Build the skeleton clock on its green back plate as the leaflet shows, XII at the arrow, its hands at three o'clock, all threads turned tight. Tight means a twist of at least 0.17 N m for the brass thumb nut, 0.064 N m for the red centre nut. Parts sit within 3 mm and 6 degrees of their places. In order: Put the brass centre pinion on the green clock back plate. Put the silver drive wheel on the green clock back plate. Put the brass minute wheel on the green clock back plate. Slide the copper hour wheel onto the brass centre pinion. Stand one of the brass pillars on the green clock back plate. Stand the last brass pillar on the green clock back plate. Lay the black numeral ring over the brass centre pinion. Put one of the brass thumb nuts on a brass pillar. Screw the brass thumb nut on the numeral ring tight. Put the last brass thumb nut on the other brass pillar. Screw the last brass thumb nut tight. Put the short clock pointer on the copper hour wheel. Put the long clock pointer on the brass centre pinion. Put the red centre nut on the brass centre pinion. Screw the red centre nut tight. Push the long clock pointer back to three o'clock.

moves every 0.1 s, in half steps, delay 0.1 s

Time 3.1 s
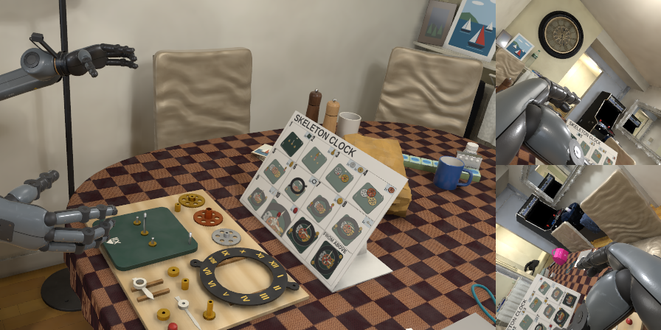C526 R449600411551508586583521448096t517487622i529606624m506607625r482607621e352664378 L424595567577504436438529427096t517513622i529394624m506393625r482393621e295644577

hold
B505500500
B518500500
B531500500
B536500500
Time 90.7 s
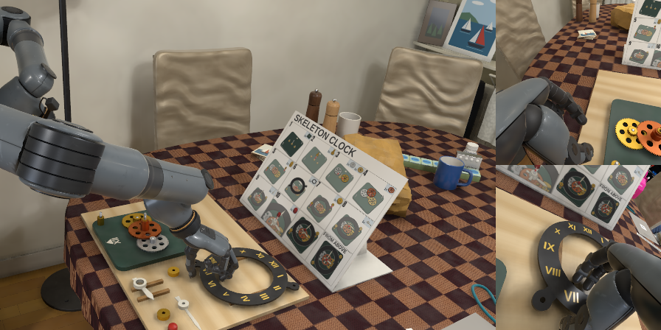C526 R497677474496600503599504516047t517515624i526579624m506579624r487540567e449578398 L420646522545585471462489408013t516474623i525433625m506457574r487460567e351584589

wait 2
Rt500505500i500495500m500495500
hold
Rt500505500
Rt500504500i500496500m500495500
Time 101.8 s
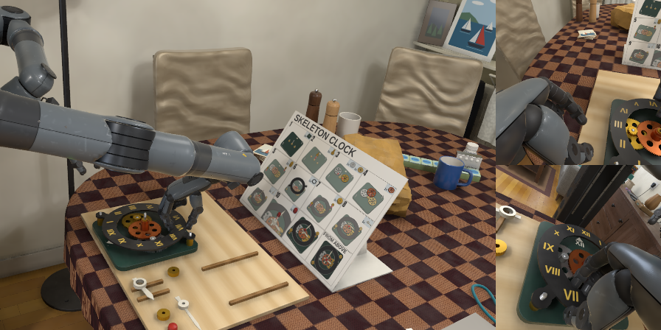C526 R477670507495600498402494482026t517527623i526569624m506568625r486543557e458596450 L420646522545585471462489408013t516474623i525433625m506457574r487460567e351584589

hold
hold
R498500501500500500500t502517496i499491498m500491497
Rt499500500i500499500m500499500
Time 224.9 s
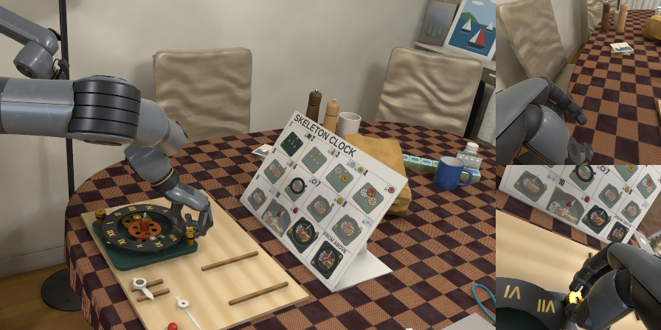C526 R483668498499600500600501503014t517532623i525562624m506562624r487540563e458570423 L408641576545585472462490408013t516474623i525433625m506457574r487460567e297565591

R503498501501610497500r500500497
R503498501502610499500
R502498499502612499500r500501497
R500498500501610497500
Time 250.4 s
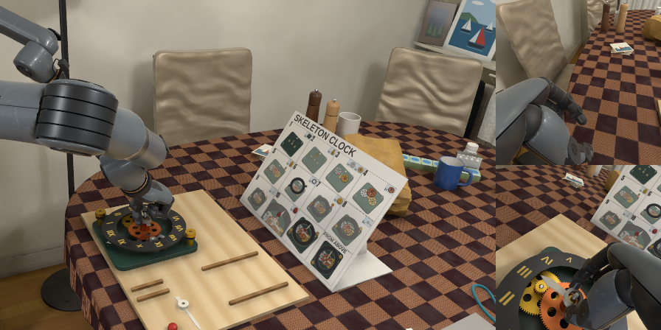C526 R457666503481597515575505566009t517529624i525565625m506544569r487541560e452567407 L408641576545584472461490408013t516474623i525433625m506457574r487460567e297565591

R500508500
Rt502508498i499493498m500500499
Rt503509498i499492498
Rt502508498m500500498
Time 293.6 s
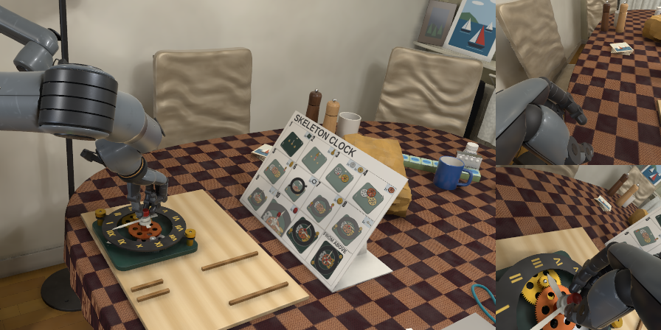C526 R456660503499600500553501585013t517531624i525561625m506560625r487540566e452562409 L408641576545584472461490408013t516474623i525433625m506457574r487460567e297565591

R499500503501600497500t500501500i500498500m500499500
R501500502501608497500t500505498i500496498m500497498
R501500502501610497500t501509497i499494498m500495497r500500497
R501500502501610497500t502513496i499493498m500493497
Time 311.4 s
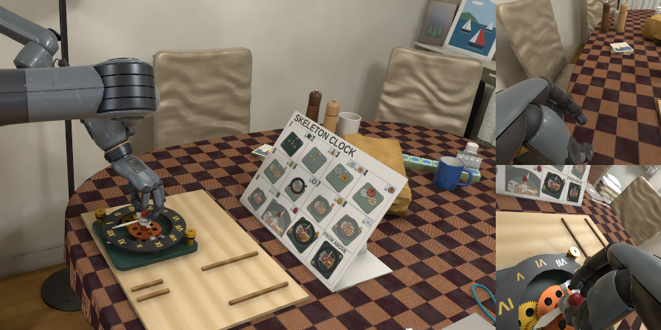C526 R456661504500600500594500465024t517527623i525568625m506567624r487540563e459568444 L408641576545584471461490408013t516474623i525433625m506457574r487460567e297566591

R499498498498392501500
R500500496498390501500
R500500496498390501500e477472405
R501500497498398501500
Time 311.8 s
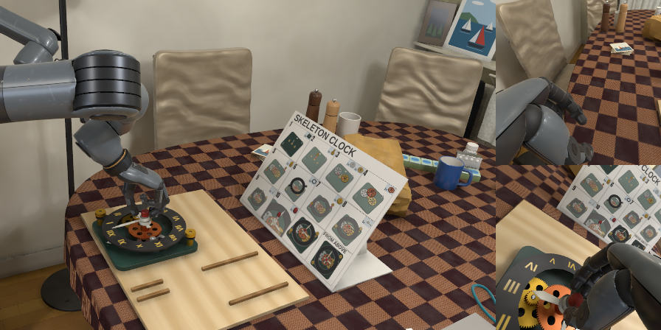C526 R455661504500600499589500545024t517527623i525567625m506567624r487540566e457561426 L408641576545584472461490408013t516474623i525433625m506457574r487460567e297566591

R501500497499406503500
R503500498499426503500
R506498499503460501500
R504498500
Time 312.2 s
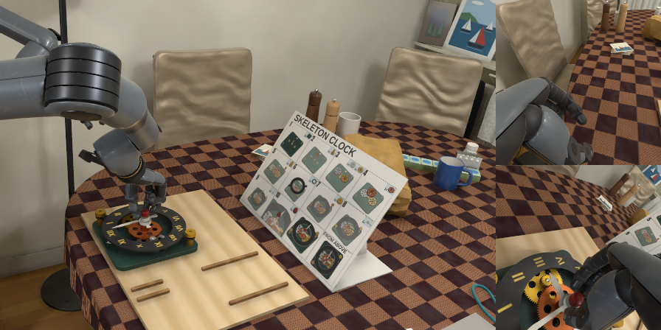C526 R455661503501600499546500589024t517527623i525567625m506567624r487540566e452557414 L408641576545584472461490408013t516474623i525433625m506457574r487460567e298565591

hold
hold
Rt500504500i500496500m500496500
R502502499500502500500i500495500
Rt500504500i500495500m500496500
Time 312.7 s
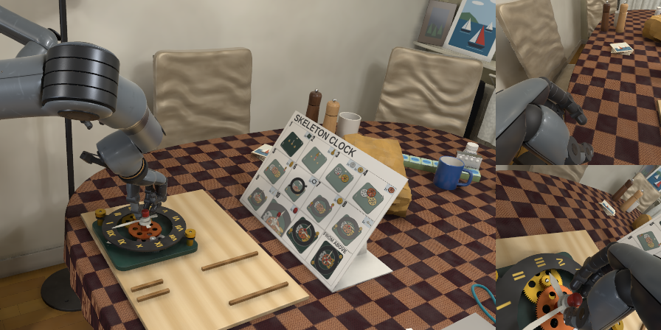C526 R455660503500600500545500589022t517527623i525566625m506566624r487540566e452556413 L408641576545584472461490408013t516474623i525433625m506457574r487460567e298565591

R500500500500504500500t500504500i500495500m500496500
R498500501500506500500i500495500m500496500
R498500501500512500500t500504500i500500499m500496500
R498502501500544500500t500499500i500501499m500495500
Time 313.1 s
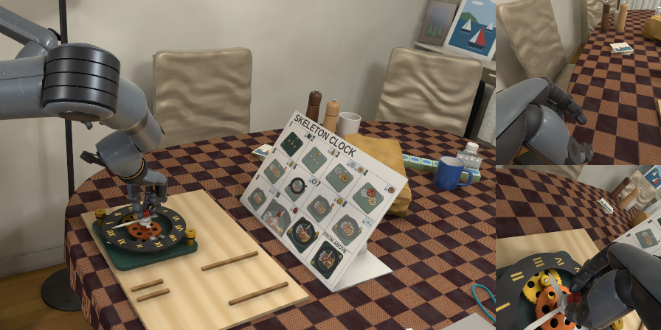C526 R456661504500600500547500588013t517532624i525561625m506561624r487540566e452557413 L408641576545584472462490408013t516474623i525433625m506457574r487460567e298565591

R498502501500580500500t501503499i500497499m500500499
R499500503502600499500t501507498i499493499m500498498r500501499
R499498503502608499500t501511497i499491499m500496498r500500497
R499498503501610497500t501511497m500495498
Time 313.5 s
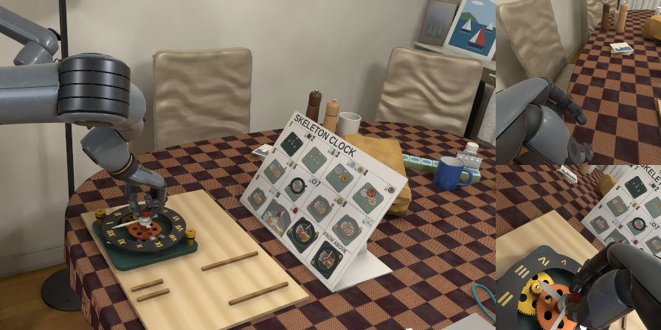C526 R456661504499600500584501554011t517533623i525560624m506560624r487540566e456561419 L408641576545585472462490408013t516474623i525433625m506457574r487460567e298565591

R501498502501610497500t502511497m500495498r500500497
R501498502501612497500r500500497e509528594
R500498500501610497500r500500497
R500498500501610497500r500500497e500534567
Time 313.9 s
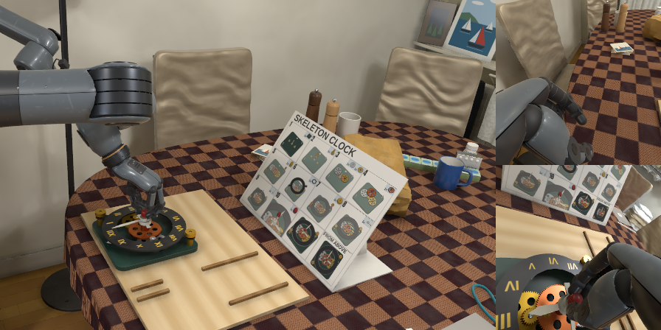C526 R456661504499600500597501475009t516533623i525558625m506559624r487540562e460568439 L408641576545585472462490408013t516474623i525433625m506457574r487460567e298565591

R501498502502610499500
R500498500502610499500r500501497
R500498500502608499500e496528525
R500498500503608501500e497516515
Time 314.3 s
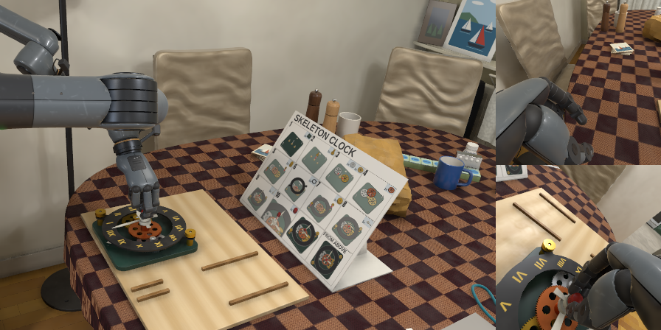C526 R456661504500600500547500412009t516533623i525559625m506559624r487541559e460576449 L408641577545585472462490408013t516474623i525433625m506457574r487460567e298565591

R500498500503606501500r500501499e499508503
R502498499502572499500
R500498500500528500500
hold
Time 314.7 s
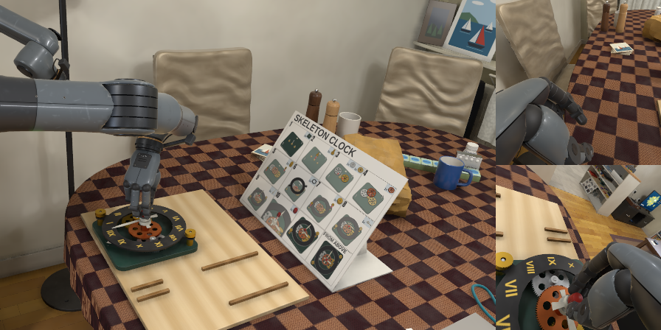C526 R456661504500600500478500402009t516534623i525559625m506559624r487542557e459579451 L408641576545585472461490408013t516474623i525433625m506457574r487460567e298565591

R500498500500500500500
hold
Rt502509498i500494498m500496499r500501500
R500498500500498500500t501504499i500498499m500498499
R498498501500494500500t500499500i500501500m500501500r500499500
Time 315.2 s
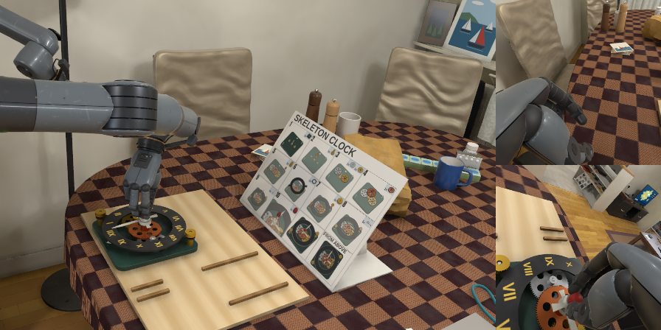C526 R456661504500600499476499403010t516533623i525559625m506559624r486542557e459579451 L408641576545584472461490408013t516474623i525433625m506457574r487460567e298565591

R498500501500460500500i500501500r500499500
R498500501500418500500t500498500i500501500m500502500
R498498501498396501500t500498500i500502500m500502500
R498498501498390501500t500495500i500504500m500505500
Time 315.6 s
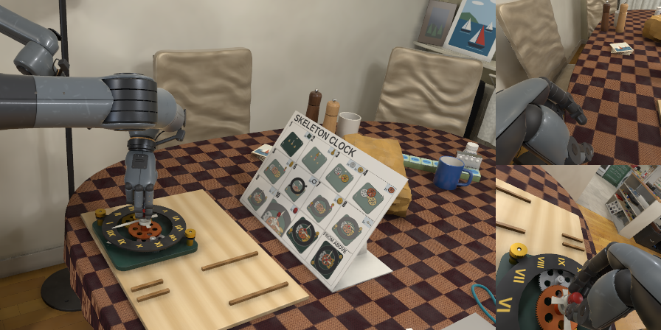C526 R456661504500600500517500401014t516531624i525562626m506562624r487542557e459577452 L408641576545584472462490408013t516474623i525433625m506457574r487460567e298565591

R500500500498390501500i501507499m500506500r500499505
R500500500497390499500i501506499m500504500r500498506
R499498498497392499500t501499500i500503499r500499507
R496498498498390501500i500499500r500500505e495454445
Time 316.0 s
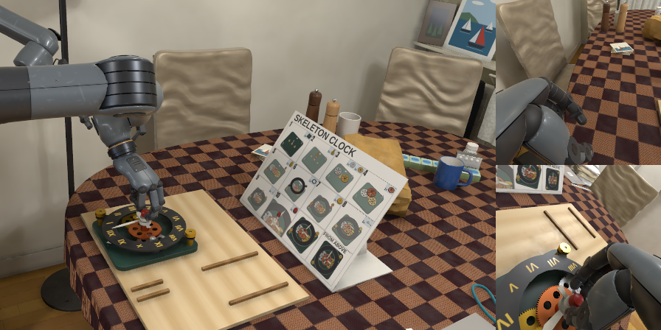C526 R456661504500600500584500446024t516527624i525568625m506567624r487540562e459568448 L408641577545584471461490408013t516474623i525433625m506457574r487460567e298565591

R496500498498390501500
R499500498498392501500i500499500r500500502
R501500497498390501500
R500500496498392501500r500500501
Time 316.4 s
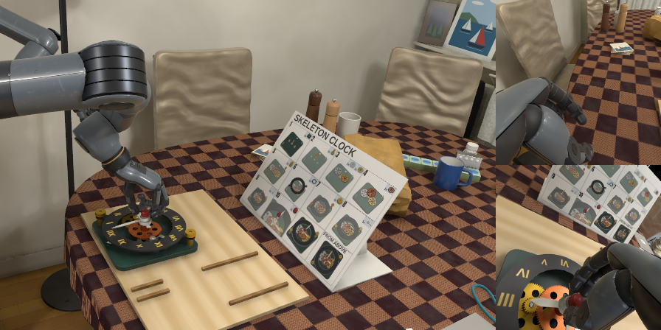C526 R456661504500600500597500526024t517527624i525567625m506567624r487540566e458560433 L408641577545584471461490408013t516474623i525433625m506457574r487460567e297565591

R500500496498396501500
R500500496499402503500e475474442
R502498499501426502500
R505496501503464501500
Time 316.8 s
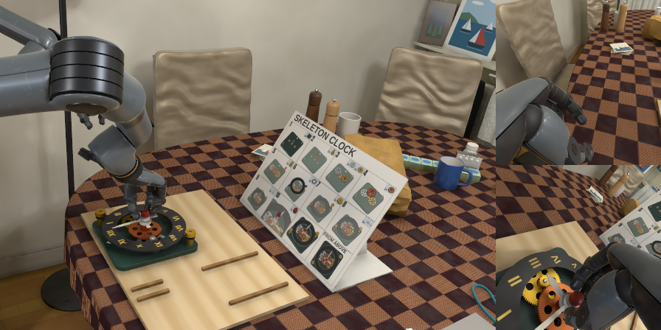C526 R455661503501600499552500585024t517527624i525567624m506567624r487540567e453555417 L408641576545584472461490408013t516474623i525433625m506457574r487460567e298565591

hold
hold
hold
Rt500505500i500496500m500496500
R500502500498502501500e502508496
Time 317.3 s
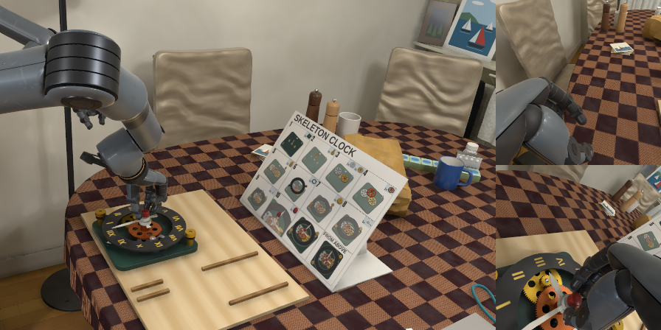C526 R456661503500600500545500590024t517527624i525567624m506567624r487540567e452553416 L408641576545584472461490408013t516474623i525433625m506457574r487460567e297565591

Ri500495500m500496500e502512492
R500502500500504500500t500504500i500495500m500496500
R500500500502506499500t500504500i500495500m500496500
R500500500500512500500t500499500i500499500m500495500
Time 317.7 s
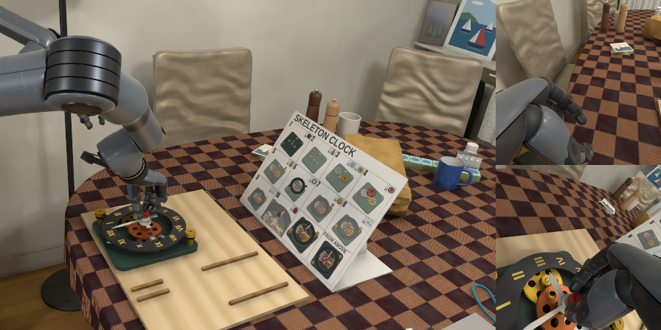C526 R456661504500600500546500589014t517532624i525562625m506562624r487540567e452555415 L408641576545584472461490408013t516474623i525433625m506457574r487460567e298565591

R498500501500544500500i500501500m500495500
R498500501500580500500t500504499i500497499m500500499
R501500502502600499500t501509498i500495499m500498498r500500499e525522562
R499500503503608498500t501513497i499493498m500496497r500500497
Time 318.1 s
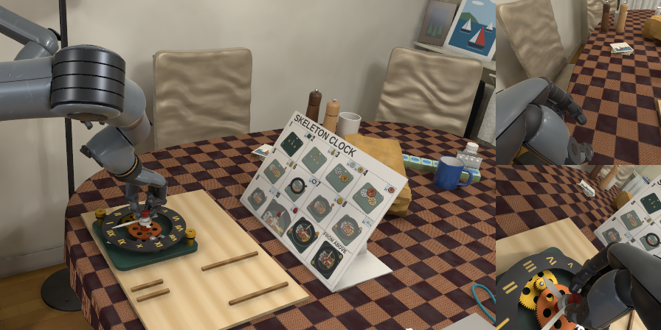C526 R456661503499600499572501570013t517531624i525561625m506560625r487540567e454558417 L408641576545585472462490408013t516474623i525433625m506457574r487460567e298565591

R499498503502610496500t502512496i499493498m500495498
R502498503501612497500r500500497e515530600
R502498503499610498500r500500497
R501496502501610497500t502512497r500500497e502528582
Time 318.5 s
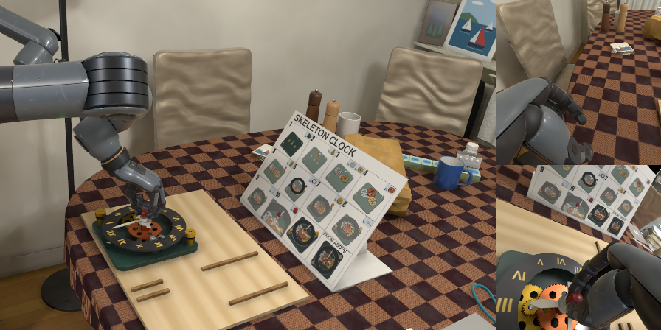C526 R456661504499600501600501496009t516534623i525559625m506559624r487540564e459564435 L408641576545585472462490408013t516474623i525433625m506457574r487460567e298565591

R501498502502610499500r500500497
R503498501502610499500
R503498501502610499500r500501497e498540536
R503498501502610499500
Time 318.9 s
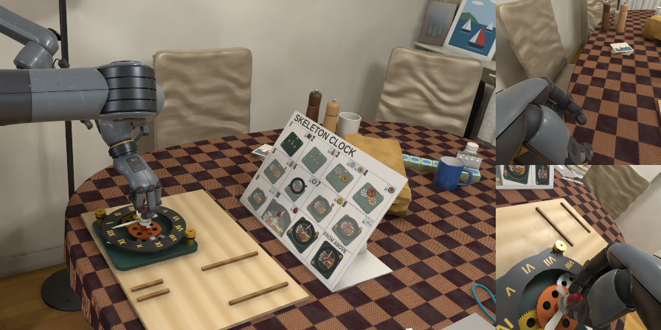C526 R456661504500600500565500424009t516534624i525559625m506559624r487540560e459572449 L408641577545584472462490408013t516474623i525433625m506457574r487460567e298565591

R500498500502610499500
R500498500502608499500r500501498
R500498500501574502500
R500498500501530502500
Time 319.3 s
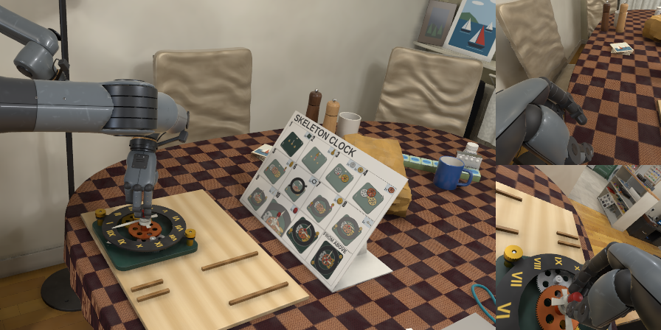C526 R456661504501600500489500401009t516534623i525560625m506559624r487542557e459580451 L408641577545585472462490408013t516474623i525433625m506457574r487460567e297565591

hold
hold
hold
hold
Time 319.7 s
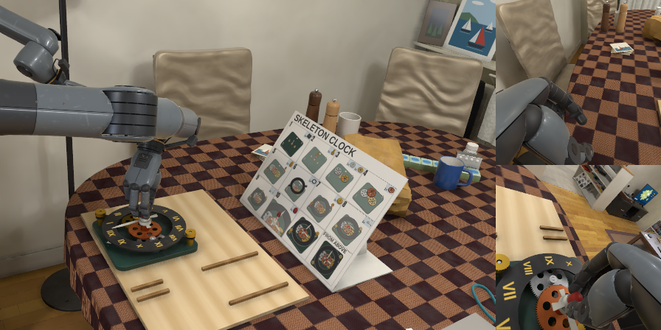C526 R456661504500600500476500403009t516534623i525560625m506559624r486542556e459581451 L408641576545584472461490408013t516474623i525433625m506457574r487460567e298565591

hold
R498496501
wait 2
R498496501500498500500t502507498i500496498m500498499
R498496501500488500500t500501500i500499500m500499500
R498496501500450500500t500499500i500501500m500501500
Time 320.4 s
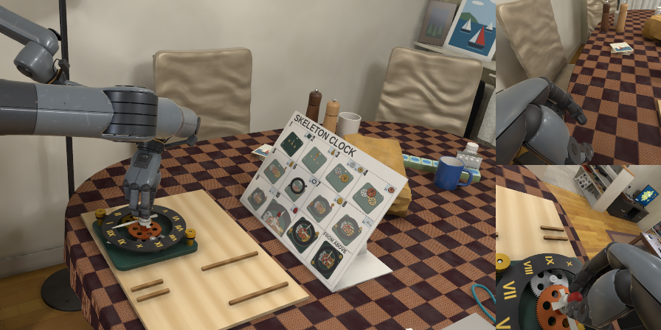C526 R456661504500600500478500403010t517534624i525560625m506560624r486542556e459581451 L408641576545585472461490408013t516474623i525433625m506457574r487460567e298565591

R497496499500412500500t500498500i500501500m500501500
R498498501497394499500t500498500i500501500m500502500e498458501
R500498500497392499500t500497500i500502500m500503500
R500500500498392501500t500495500i501505500m500506500r500499503
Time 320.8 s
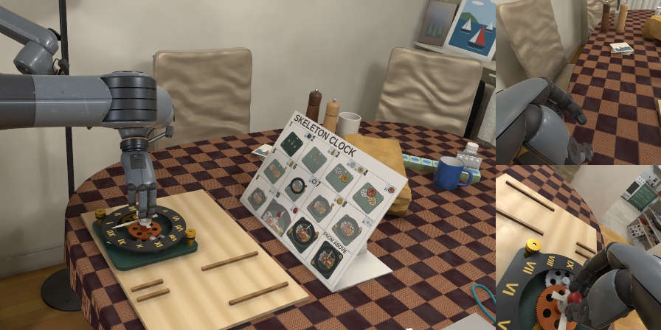C526 R456661504500600500541500409014t516532624i525563625m506562625r486542556e459576451 L408641576545584472461490408013t516474623i525433625m506457574r487460567e298565591

R499500498498390501500m500506500r500499505
R497500499497390499500m500504500r500499505
R496498498497390499500i500500499m500501500r500499506
R496498498498390501500m500499500r500499505
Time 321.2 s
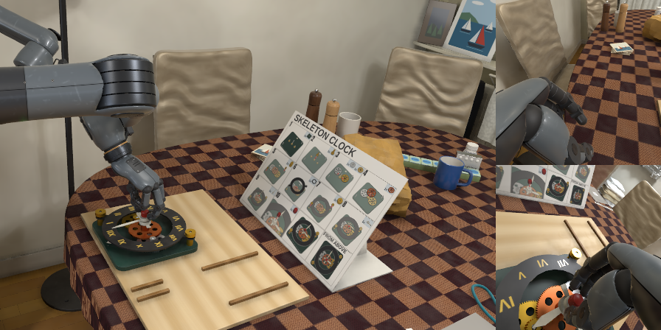C526 R456661504500600500595500469024t516527624i525567625m506568625r487541561e459567444 L408641576545584471461490408013t516474623i525433625m506457574r487460567e298565591

R498500497498392501500r500500504e489464414
R500502496498392501500r500500502
R501500497498392501500
R501500497498398501500r500500501
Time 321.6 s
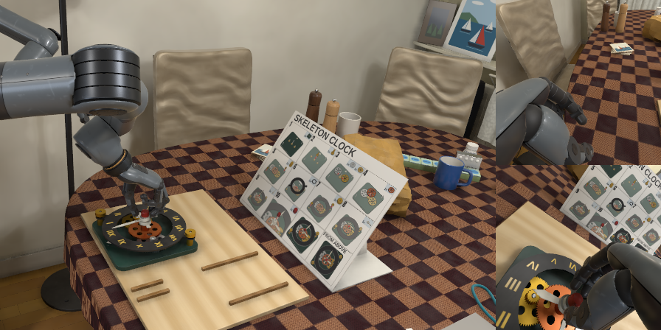C526 R455661504500600499587500549023t516527624i525567624m506567625r487540566e457559426 L408641576545584472461490408013t516474623i525433625m506457574r487460567e298565591

R501500497498406504500
R503500498499432503500e484478477
R505498501503470501500
hold
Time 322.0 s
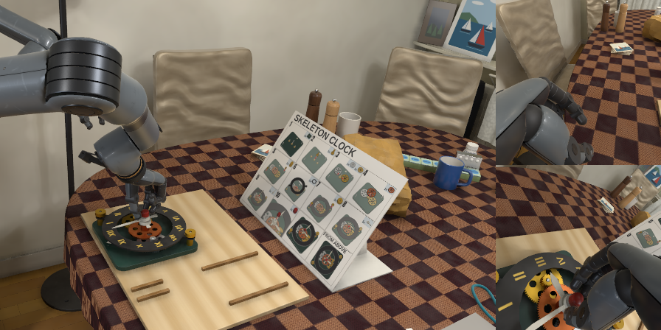C526 R455661503501600499545500589023t516527624i525567624m506567625r487540567e452555415 L408641576545584472461490408013t516474623i525433625m506457574r487460567e298565591

hold
hold
hold
hold
hold
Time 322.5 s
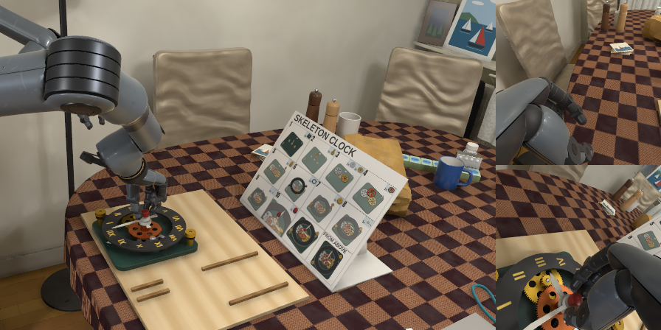C526 R455661504500600500545500589023t516527624i525567624m506567625r487540567e452555415 L408641576545584472462490408013t516474623i525433625m506457574r487460567e298565591

R502502499
hold
R500500500
hold
Rt500504500i500498500m500497500
Rt500505500i500497500m500495500
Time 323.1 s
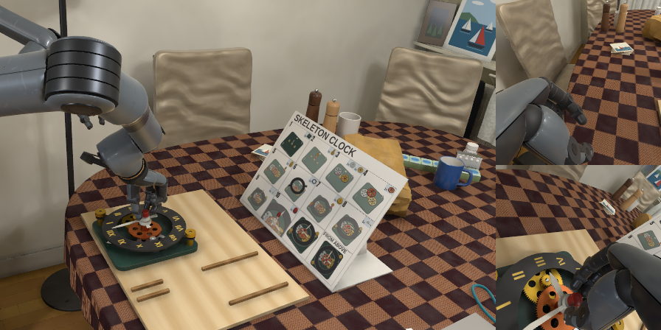C526 R456661504500600500545500589023t516527624i525567624m506567625r487540567e452555415 L408641576545584472462490408013t516474623i525433625m506457574r487460567e298565591

Rt500505500i500497500m500495500
R500500500500502500500t500505500i500496500m500495500
R500500500500504500500t500505500m500495500
R500500500500504500500t500500499i500496501m500495500
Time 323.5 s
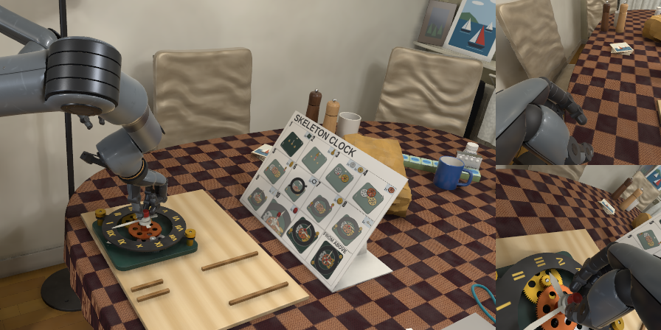C526 R455661504500600500546500589013t516532624i525562624m506561625r487540567e452555415 L408641576545584472461490408013t516474623i525433625m506457574r487460567e298565591

R500500500500514500500i500496500m500500499
R500502500500550500500i500497500m500500499
R498502501500584500500t501508499i500499499m500496499r500500499e520522537
R498500501502600499500t501512498i500497498m500493498r500500497
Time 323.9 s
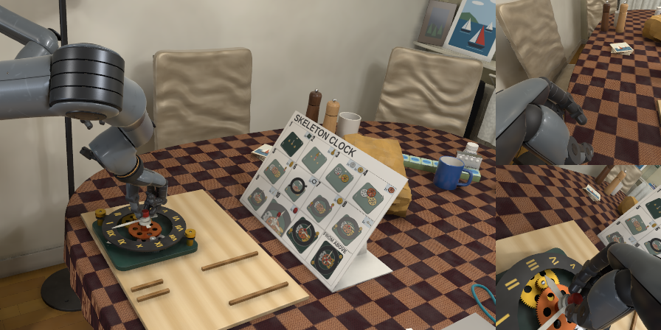C526 R455661504499600499567501574013t516531623i525560625m506561625r487540567e453557415 L408641576545585472462490408013t516474623i525433625m506457574r487460567e298565591

R501498502502606496500t502514497i500495498m500492497e524522588
R501500502501610497500r500500497
R502498503501610497500t501512496r500500497
R501498502501612497500r500500497
